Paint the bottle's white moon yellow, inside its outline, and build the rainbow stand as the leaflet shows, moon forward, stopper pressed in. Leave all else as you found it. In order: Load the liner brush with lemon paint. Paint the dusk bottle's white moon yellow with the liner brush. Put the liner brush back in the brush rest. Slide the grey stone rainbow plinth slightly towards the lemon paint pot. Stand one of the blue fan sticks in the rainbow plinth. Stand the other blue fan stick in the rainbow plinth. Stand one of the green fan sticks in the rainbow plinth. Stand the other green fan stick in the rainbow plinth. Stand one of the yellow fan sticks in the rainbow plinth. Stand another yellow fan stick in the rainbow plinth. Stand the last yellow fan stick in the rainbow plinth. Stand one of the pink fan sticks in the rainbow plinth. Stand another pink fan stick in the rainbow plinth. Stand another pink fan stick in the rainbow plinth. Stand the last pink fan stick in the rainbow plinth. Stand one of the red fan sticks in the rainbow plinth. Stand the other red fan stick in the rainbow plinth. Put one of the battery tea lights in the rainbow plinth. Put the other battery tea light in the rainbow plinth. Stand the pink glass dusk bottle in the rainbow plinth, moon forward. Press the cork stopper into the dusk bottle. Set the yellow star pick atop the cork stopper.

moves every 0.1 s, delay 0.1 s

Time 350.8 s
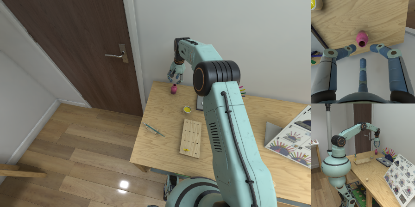C557 R535656396500600500448500585038t500473647i523513647m477513647e546567313 E512557

hold
hold
hold
hold
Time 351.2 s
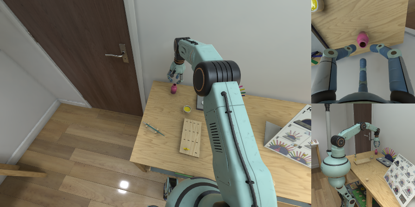C557 R536655397500600500448500585038t500473647i523513647m477513647e546567314 E512557

hold
hold
hold
hold
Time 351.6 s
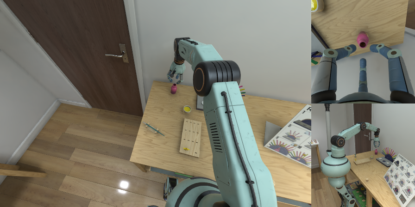C557 R536655397500600500448500585038t500473647i523513647m477513647e546567314 E512557

hold
hold
hold
hold
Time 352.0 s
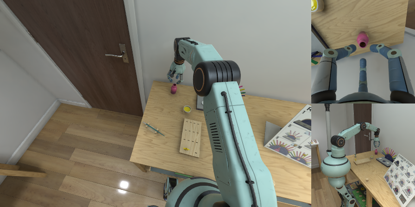C557 R536655397500600500448500585038t500473647i523513647m477513647e546567314 E512557

R500502500
R500509500
R500517499
R499522499
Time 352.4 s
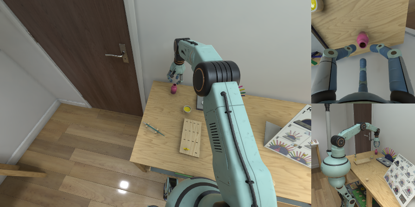C557 R535657397500600500448500585038t500473647i523513647m477513647e546568314 E512557

R499523500
R500521500
R500516500
R500509500
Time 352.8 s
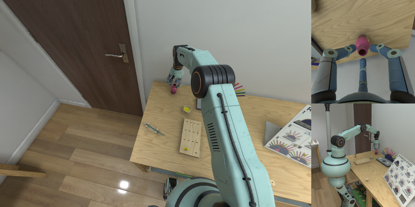C557 R535666396500600500448500585038t500473647i523513647m477513647e546573315 E512557

hold
hold
Rt500506500i495497500m505497500
hold
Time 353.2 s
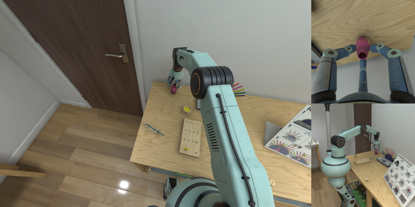C557 R535669396500600500448500585038t500473647i523513647m477513647e546574316 E512557

Rt500506500i495497500m505497500
Rt500506500i495497500m505497500
Rt500506500i495497500m505497500
Rt500501499i495497499m501500499
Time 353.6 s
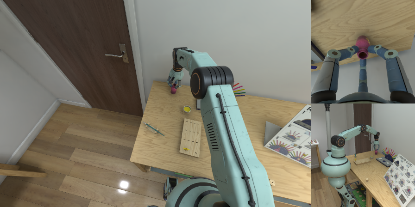C557 R535669396500600500448500585025t500480647i518510647m482510647e546574316 E512557

Rt500505498i495497498m506497497
Rt500511495i489494494m513492493
Rt500514494i486492492m516490492
Rt500512494
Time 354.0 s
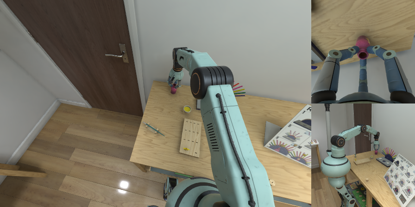C557 R535669396500600500448500585023t500481647i516509647m482510647e546574316 E512557

hold
hold
hold
R500494500
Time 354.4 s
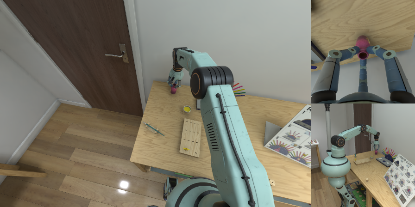C557 R535669396500600500448500585021t500482647i515509647m483510647e546574316 E512557

R500488500
R500486500
R500488499
R500493499499500500500t500513494i485491491m517489491
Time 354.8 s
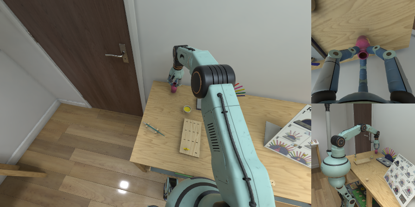C557 R535665397500600501448499585021t500482647i515509647m483510647e546572315 E512557

R500498500t500515494i483490490m518488490
Rt500516492i481489488m520487488
Ri482489489
Rt500516492m520488488
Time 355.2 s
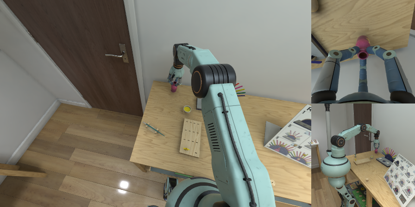C557 R535663396500600500448500585021t500482647i515509646m483510647e546571315 E512557

hold
hold
hold
R509495494500496500500
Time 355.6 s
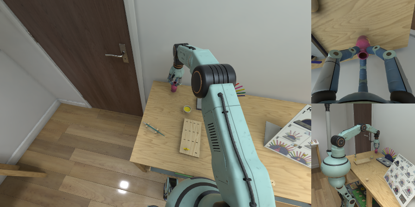C557 R535663396500600500448500585021t500482647i515509646m483510647e546571315 E512557

R520490487500491500500
R531484480500486500500
R540480474500482500500
R546478472500480500500
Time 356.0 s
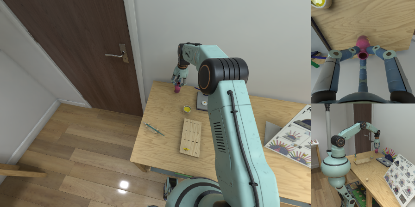C557 R543660391500600500438500578021t500482647i515509646m483510647e550562312 E512557

R548479473500480499500
R550482473499479499500
R551485474499479499500
R553489475499478499500
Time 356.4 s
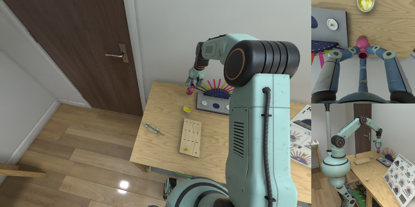C557 R563651380500600501417499556021t500482647i515509646m483510647e561546304 E512557

R554494475499477500500
R554503477499477500500
R553511478499478499500
R547518482500479499500
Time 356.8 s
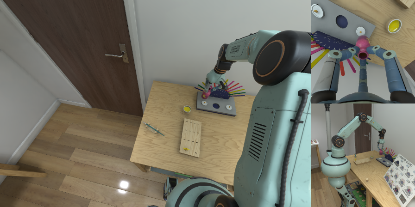C557 R587649369499600500403499526021t500482647i515509646m483510647e572539297 E512557

R541523485500481499500
R530521489500486499500
R520516492500491500500
R509508497500496500500
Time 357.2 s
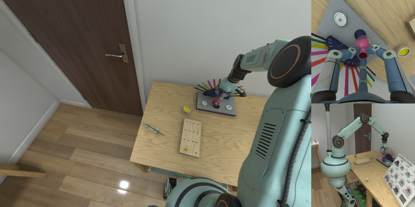C557 R603657363500600500400500501021t500482647i515509646m483510647e581542297 E512557

hold
hold
hold
hold
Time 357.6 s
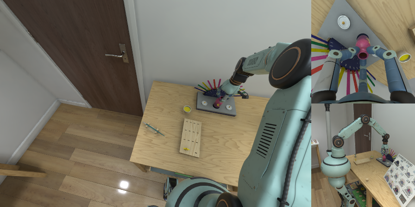C557 R607660362500600500400500495021t500482647i515509646m483510647e582544297 E512557

hold
hold
hold
hold
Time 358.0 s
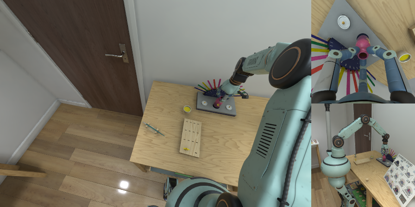C557 R607660362500600500400500495021t500482647i515509646m483510647e582544297 E512557

hold
R500501500
R501503500501500500500
R501505500
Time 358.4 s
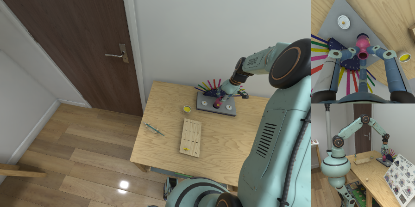C557 R607660362500600500400500495021t500482647i515509646m483510647e582544297 E512557

R501505500501500500500
R500505500
R500504500
R500505500
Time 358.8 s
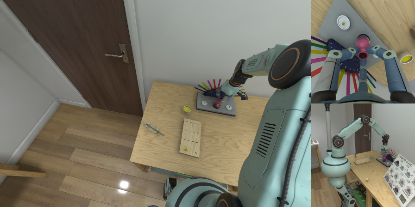C557 R607662362500600501400500495021t500482647i515509646m483510647e583544298 E512557

R500505500
R500505500
R500505500
R500505500
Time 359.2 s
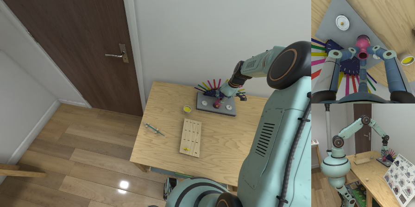C557 R607664362500600502400500495021t500482647i515509646m483510647e583546299 E512557

R500505500
hold
R500500500
hold
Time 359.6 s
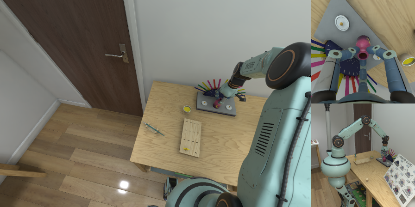C557 R607665362500600502400500495020t500482647i515509646m483510646e583546299 E512557

hold
hold
hold
hold
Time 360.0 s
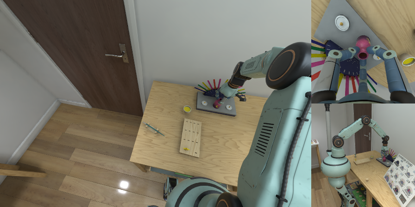C557 R607665362500600502400500495020t500482647i515509646m483510646e583546299 E512557

hold
hold
R499502499500500501500
R499503499
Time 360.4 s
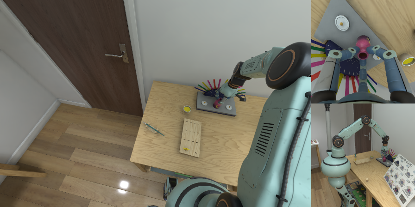C557 R607665362500600502400500495020t500482647i515509646m483510646e583546299 E512557

R499503499
hold
hold
hold
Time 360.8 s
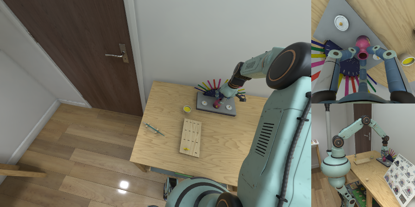C557 R607665362499600502400499495020t500482647i515509646m483509646e584546299 E512557

hold
hold
hold
Rt499516492m519487488
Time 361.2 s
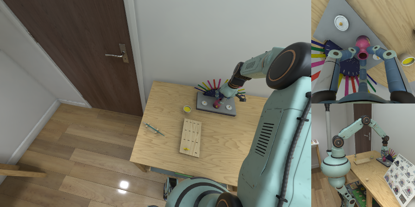C557 R607665362499600502400499495020t500482647i515509646m483509646e583546299 E512557

hold
hold
hold
hold
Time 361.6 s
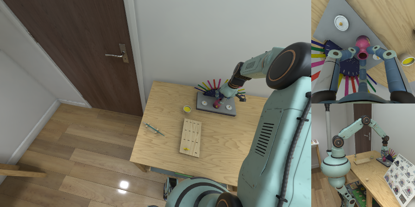C557 R607665362499600502400499495020t500482647i515508646m483509646e583546299 E512557

hold
hold
hold
hold
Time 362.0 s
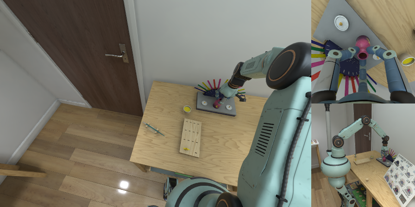C557 R607665362499600502400499495020t500482647i515508646m483509646e583546299 E512557

hold
hold
hold
hold
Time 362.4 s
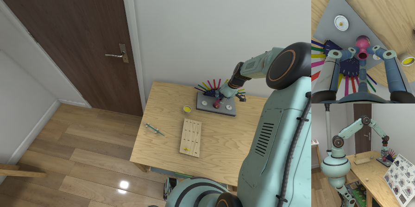C557 R607665362499600502400499495020t500482647i515508646m483509646e583546299 E512557

hold
hold
hold
hold
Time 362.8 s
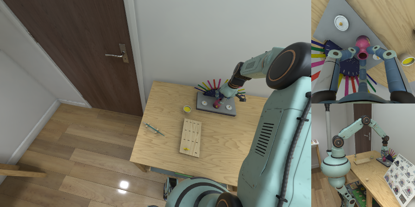C557 R607665362499600502400499495020t500482647i515508646m483509646e583546299 E512557

hold
hold
Rt499516492m520488489
Rt499516492i483489490
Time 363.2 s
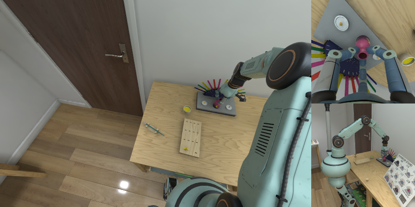C557 R607665362499600502400499495020t500482647i515508646m483509646e583546299 E512557

Rt499516492
Rt499516493
Rt499516493
Rt499516492
